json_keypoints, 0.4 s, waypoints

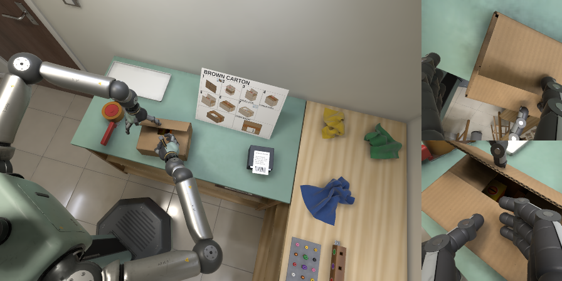R 555 28 135, 31 70 -64, 94 -33 9, 20, tips 0 -20 145, 23 18 146, 0 18 147, -23 18 146. L 542 158 156, -5 -4 -100, 77 -64 -1, 126, tips 0 77 144, 23 -74 146, 0 -74 147, -23 -74 146. Base. Camera 400 -397 1224, 26 23 -94, 65 -76 0
{"right": {"points": [517.7, -56.1, 211.5, 536.2, 35.0, 133.0, 574.0, 21.8, 136.8], "thumb": [0.0, -19.9, 144.9], "index": [23.0, 18.3, 146.4], "middle": [0.0, 18.0, 146.5], "ring": [-23.0, 18.0, 146.2]}, "left": {"points": [548.3, 163.8, 275.6, 598.3, 111.5, 155.2, 486.3, 205.3, 156.6], "thumb": [0.0, 77.4, 143.6], "index": [23.0, -73.8, 146.4], "middle": [0.0, -73.7, 146.6], "ring": [-23.0, -73.6, 146.4]}, "base": [0.0, 0.0, 0.000]}

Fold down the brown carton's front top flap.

{"right": {"points": [518.1, -58.5, 200.8, 535.3, 32.4, 121.7, 572.6, 19.2, 124.7], "thumb": [0.0, -19.5, 144.8], "index": [23.0, 19.1, 146.6], "middle": [0.0, 18.0, 146.6], "ring": [-23.0, 25.2, 150.2]}, "left": {"points": [539.6, 157.7, 241.0, 589.1, 105.7, 120.2, 478.2, 200.8, 122.2], "thumb": [0.0, 73.4, 145.6], "index": [23.0, -73.4, 146.8], "middle": [0.0, -73.8, 146.4], "ring": [-23.0, -73.7, 146.3]}}
